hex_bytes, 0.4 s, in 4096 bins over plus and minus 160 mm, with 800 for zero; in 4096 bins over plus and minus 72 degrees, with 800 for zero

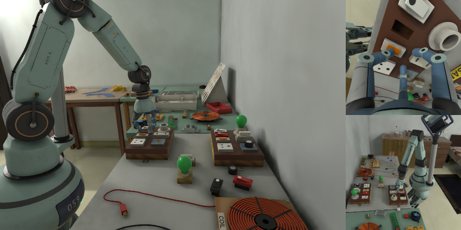R -131 331 858, 5 100 -1, 99 -5 -12, 45, tips 0 -30 146, 26 16 147, -26 15 147. Base. Camera 416, -1 29 96, 100 5 0

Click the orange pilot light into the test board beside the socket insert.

7FF7FB8C0800800800B018007F4805800800800800800800800800800
